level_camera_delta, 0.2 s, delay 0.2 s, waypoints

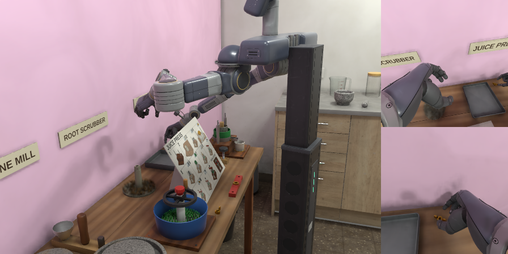R -152 674 1850, -35 88 -32, -66 1 75, 18, tips 15 23 124, 15 70 126, 6 43 74, -10 40 66, -21 39 60. L -195 397 1457, 9 86 49, 98 0 -19, 47, tips 15 -16 125, 24 -78 125, 6 -78 126, -10 -40 66, -21 -39 60. Base. Camera 725, -1 30 95, 100 4 0

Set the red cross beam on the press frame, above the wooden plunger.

R501503501500500500499t500500500i500500500m500500500r500500499l500499500 L500504501500500500499t500500500i501500501m500500500r500500500l500500500 B500500500
